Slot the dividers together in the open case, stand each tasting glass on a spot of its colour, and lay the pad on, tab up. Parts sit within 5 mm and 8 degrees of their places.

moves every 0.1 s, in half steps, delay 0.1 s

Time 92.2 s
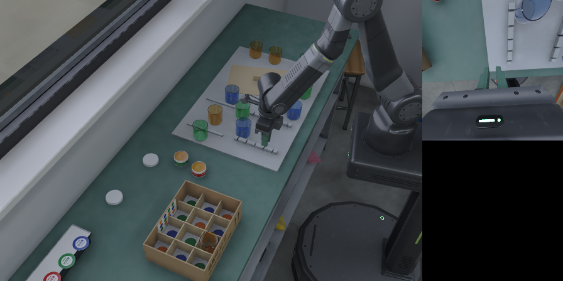C546 R542786521500600499544501590015e586646511

R553498595
R552500596
R552500596502500499503
R553500595
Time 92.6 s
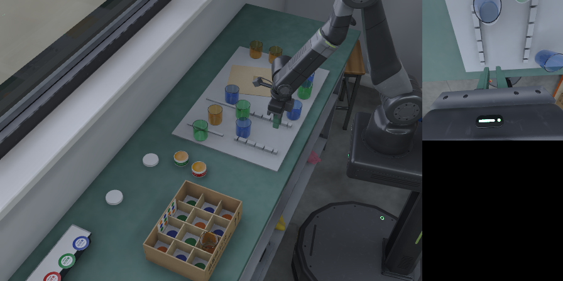C546 R554786542499600499544501590015e590644523

R552498596
R552498596
R552500596
R552500596
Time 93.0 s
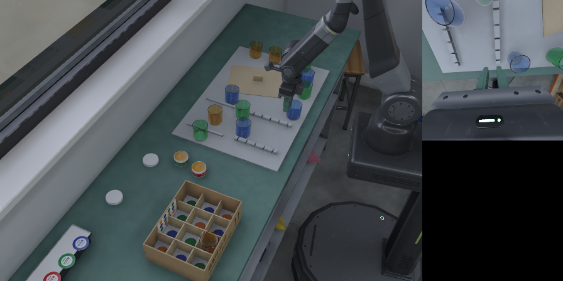C546 R565786563500600499544501590018e594644535

R552500596
R551500594
R551500594
R549500588
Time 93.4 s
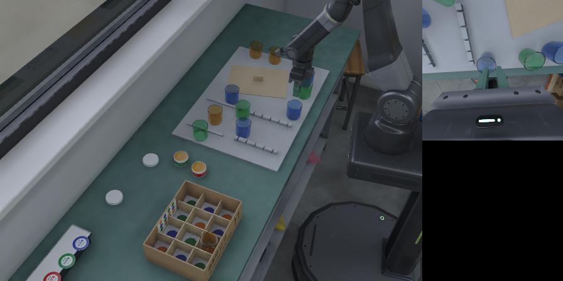C546 R577786583500600499544501590018e598645549

R542504578
R528512553
R514514529
R504508511
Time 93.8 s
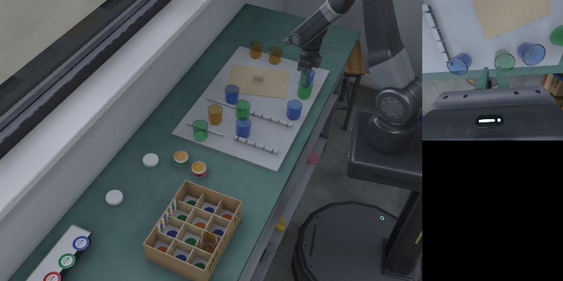C546 R586788599500600499544501590018e602647559

hold
hold
hold
R501500497
hold
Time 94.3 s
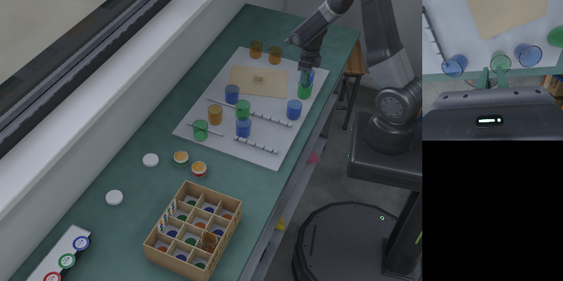C546 R586789601500600499544501590018e602648561

R500508496
R500516494
R498528494
R499538496
